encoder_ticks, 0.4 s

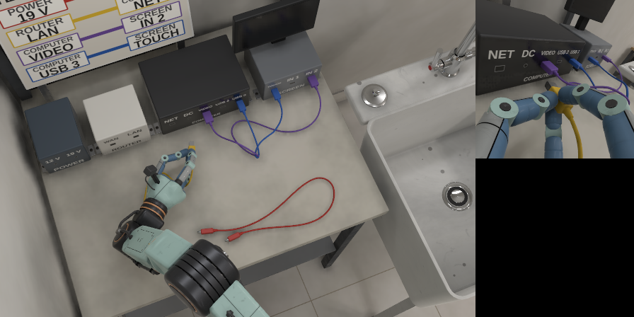R joints -19 44 95 -102 77 -113, 610 -25 79, 58 -80 -15, -82 -56 -14, 5, tips 0 -5 145, 12 6 146, -12 5 146. Torso joints 182. Base. Camera 83 145 1454, 31 -18 -93, -48 -88 1
1832,2548,3133,888,2924,765,5,0,-5,145,12,6,146,-12,5,146,182,0,0,2048

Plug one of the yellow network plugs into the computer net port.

1876,2606,3152,626,2918,776,0,0,2,141,-1,-1,139,2,-1,139,182,0,0,2048
